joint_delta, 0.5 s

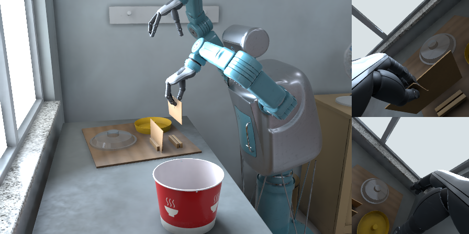R joints 161 7 -78 57 96 -110 52, 507 -45 429, 0 0 -100, 100 0 0, 96, tips 15 -12 123, 21 106 124, 4 106 125. L joints 147 34 -92 118 90 -93 91, 501 114 187, 0 0 -100, -99 -15 0, 0, tips 15 -42 124, 24 -53 125, 6 -53 125. Torso joints 119. Base. Camera 774 1476 574, -19 -93 -31, -98 20 0

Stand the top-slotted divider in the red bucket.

L498609509520488498401500t503481492i498510496m499509496 B500500500
